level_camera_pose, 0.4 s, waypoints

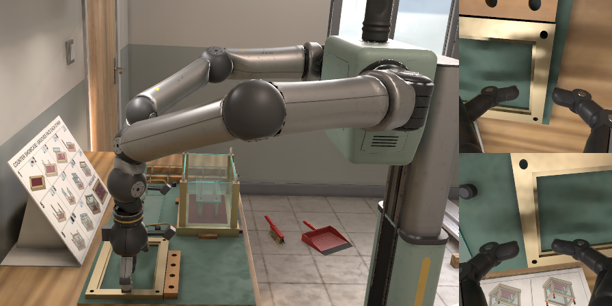R -220 602 1136, 0 100 -9, 6 -9 -99, 35, tips 0 -28 129, 23 102 129, 0 25 130, -23 103 129. L -183 603 915, 0 100 9, 5 9 -99, 36, tips 0 28 129, 23 -101 131, 0 -26 131, -23 -100 131. Base. Camera 656, 2 32 95, 100 -5 0
R445651534500600491506491401035t500500500i500500500m500500500r500500500 L454651479500600509505509401036t500500500i500500500m500500500r500500500 B500500500

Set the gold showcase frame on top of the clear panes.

R445661534501600491505491401036i500501500r500499500 L454661479499599510506510401036i500498498r500497498
